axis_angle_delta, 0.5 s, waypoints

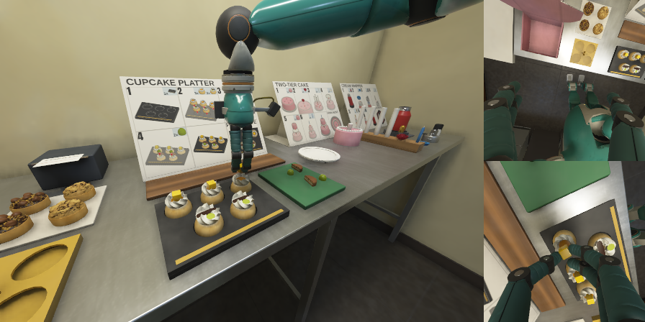R 438 -261 80, 0 0 -100, -88 48 0, 8, tips 0 -12 146, 12 14 147, -12 11 146. L 382 216 412, -1 -1 -100, 0 -100 1, 126, tips 0 75 145, 12 -74 147, -12 -74 147. Base. Head -39 24. Camera 179 -58 233, 71 -58 -41, -63 -77 0

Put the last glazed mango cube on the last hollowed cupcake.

right position: -0.1 -0.1 -1.6; rotation: 0.55 0.83 0.01 0.2; gripper: 0.0; thumb: 0.0 0.4 -0.2; index: 0.0 -0.6 -0.2; middle: 0.0 0.1 0.0
left position: 0.0 0.0 0.0
base: 0.0 0.0 0.0
